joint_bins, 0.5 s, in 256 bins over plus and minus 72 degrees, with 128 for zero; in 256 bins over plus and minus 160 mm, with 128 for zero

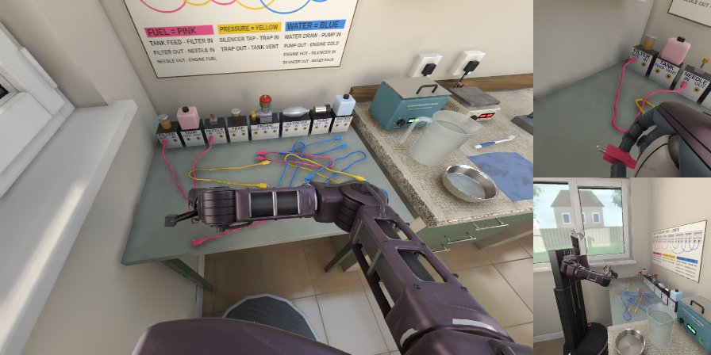R joints 66 -5 -92 110 -147 71 -89, 301 266 76, -22 34 -91, 83 56 0, 2, tips 15 29 90, 17 50 91, 5 38 52, -8 36 47, -19 36 42. Torso joints 640. Base. Head 14 52. Camera 120 19 534, 60 15 -79, 25 -97 0

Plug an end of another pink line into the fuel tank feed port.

128 128 128 128 128 128 128 0 128 128 128 128 128 128 128 128 128 128 128 128 128 128 128 128 179 125 149 128 128
